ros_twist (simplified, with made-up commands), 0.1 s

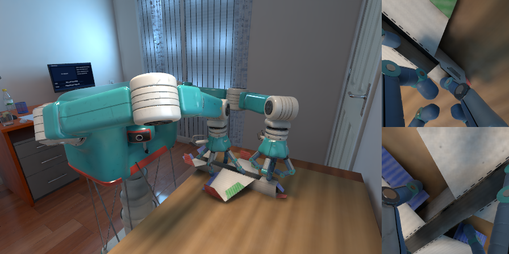R 387 55 840, 5 0 -100, 13 99 0, 81, tips 0 -47 123, 95 0 110, 0 47 123, -92 0 112. L 559 35 863, -2 -14 -99, 14 98 -14, 6, tips 0 -1 123, 20 0 91, 0 -20 91, -19 0 91. Base. Camera 615 -522 1220, -48 81 -34, 87 50 -3

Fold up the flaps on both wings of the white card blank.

right_twist: {linear: {x: 0.033, y: -0.004, z: -0.016}, angular: {x: -0.02, y: -0.21, z: 0.00}}
right_gripper: {position: 0.083}
right_thumb: {thumb_x: 0.000, thumb_y: 0.000, thumb_z: 0.000}
right_index: {index_x: 0.000, index_y: 0.000, index_z: 0.000}
right_middle: {middle_x: 0.000, middle_y: 0.000, middle_z: 0.000}
right_ring: {ring_x: 0.000, ring_y: 0.000, ring_z: 0.000}
left_twist: {linear: {x: 0.000, y: 0.000, z: 0.000}, angular: {x: 0.00, y: 0.00, z: 0.00}}
left_gripper: {position: 0.009}
left_thumb: {thumb_x: 0.000, thumb_y: 0.000, thumb_z: 0.000}
left_index: {index_x: 0.000, index_y: 0.000, index_z: 0.000}
left_middle: {middle_x: 0.000, middle_y: 0.000, middle_z: 0.000}
left_ring: {ring_x: 0.000, ring_y: 0.000, ring_z: 0.000}
cmd_vel: {linear: {x: 0.000, y: 0.000}, angular: {z: 0.00}}
